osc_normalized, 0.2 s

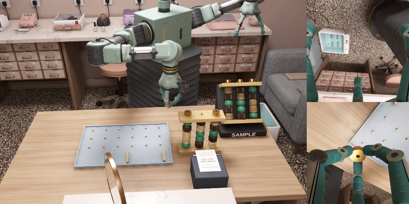R 424 -306 173, 0 1 -100, -48 -88 -1, 21, tips 0 -18 145, 16 9 145, -16 10 146. L 351 286 339, 0 0 -100, 0 -100 0, 142, tips 0 82 147, 71 -41 147, -71 -41 147. Base. Camera 1208 -1007 859, -66 52 -54, 62 78 -2

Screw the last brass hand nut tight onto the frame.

[0.150, 0.019, 0.150, -0.004, -0.010, 0.555, 0.92, 0.000, 0.000, 0.000, 0.000, 0.000, 0.000, 0.000, 0.000, 0.000, 0.000, 0.000, 0.000, 0.000, 0.000, 0.000, -1.00, 0.000, 0.000, 0.000, 0.000, 0.000, 0.000, 0.000, 0.000, 0.000, 0.000, 0.000, 0.000]
